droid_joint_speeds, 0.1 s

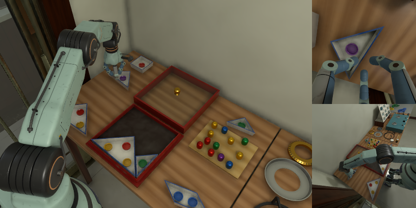R joints -32 64 50 -5 61 -140, 554 359 61, -1 0 -100, -99 12 1, 28, tips 0 -22 146, 19 11 146, -19 11 146. Torso joints 276. Base. Camera -60 -417 920, 51 43 -75, 63 -77 -1

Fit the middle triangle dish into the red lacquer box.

[0.00, 0.00, 0.00, 0.00, 0.00, 0.00, 0.80, 0.000, 0.000, 0.000, 0.000, 0.000, 0.000, 0.000, 0.000, 0.000, 0.000, 0.000, 0.000, 0.00]
